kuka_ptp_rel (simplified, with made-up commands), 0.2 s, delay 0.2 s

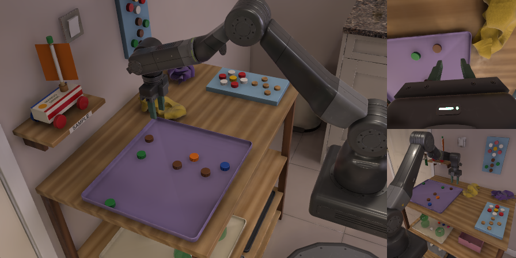R joints -7 59 49 0 72 7, 733 12 943, -1 0 -100, 0 -100 0, 44. Torso joints 482. Base. Camera 60 966 1750, 39 -69 -61, -89 -45 -6

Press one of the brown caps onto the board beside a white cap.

PTP_REL {A1 -0.82, A2 2.13, A3 -0.64, A4 0.00, A5 -1.51, A6 0.81}
